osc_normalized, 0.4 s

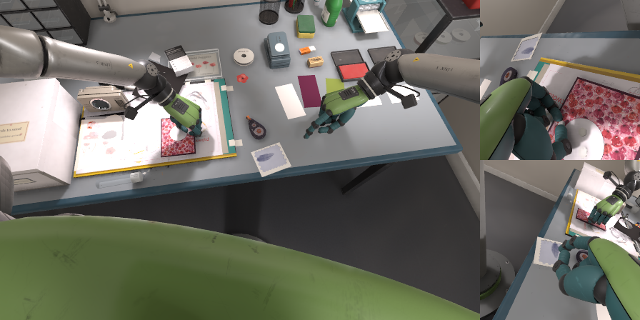R 494 -142 92, -32 5 -95, -30 94 15, 0, tips 32 78 94, 28 109 121, 6 40 64, -10 38 59, -22 37 55. L 450 259 2, 1 0 -100, 23 97 0, 0, tips 18 -35 106, 19 -55 108, 7 -44 70, -10 -41 62, -21 -40 56. Camera 108 14 680, 39 9 -92, 23 -97 0

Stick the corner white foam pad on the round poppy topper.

[-0.164, 0.396, -0.052, -0.022, -0.148, -0.319, 1.00, 0.000, 0.000, 0.000, 0.001, 0.011, -0.001, 0.000, 0.000, 0.000, 0.000, 0.000, 0.000, 0.000, 0.000, 0.000, 0.000, 0.000, 0.000, 0.000, 0.000, 0.000, 1.00, 0.000, 0.000, 0.000, 0.000, 0.000, 0.000, 0.000, 0.000, 0.000, 0.000, 0.000, 0.000, 0.000, 0.000, 0.000]
